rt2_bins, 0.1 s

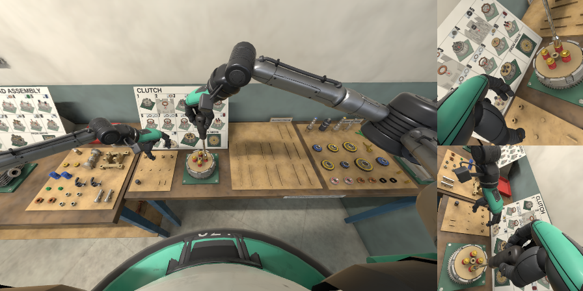R 421 33 282, 6 -1 -100, 52 85 2, 25, tips 15 27 124, 20 66 125, 4 68 125, -13 60 122, -27 62 109. L 445 216 114, -1 0 -100, -80 60 1, 60, tips 15 -9 124, 23 -84 126, 6 -84 125, -10 -41 66, -21 -39 59. Base. Head -3 51. Camera 79 -4 595, 62 -3 -78, -5 -100 0

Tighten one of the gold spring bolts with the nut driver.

0 128 128 128 128 128 128 229 128 128 128 128 128 128 128 128 128 128 128 128 128 128 128 128 128 128 128 128 128 95 128 128 128 128 128 128 128 128 128 128 128 128 128 128 128 128 128 128 128 128
